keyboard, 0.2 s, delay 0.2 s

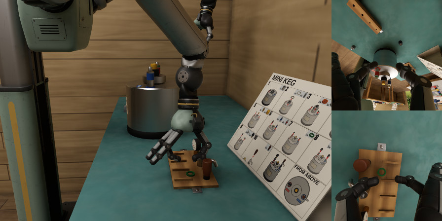R 59 339 666, -3 97 -24, -97 -8 -24, 32, tips 0 -26 129, 23 101 131, 0 24 130, -23 103 129. L 158 42 1298, -23 93 -27, 76 -1 -65, 41, tips 0 30 145, 23 -103 129, 0 -28 146, -23 -102 130. Base. Camera 388, 0 28 96, 100 0 0

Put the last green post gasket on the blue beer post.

R> d2 f9 i2 q1
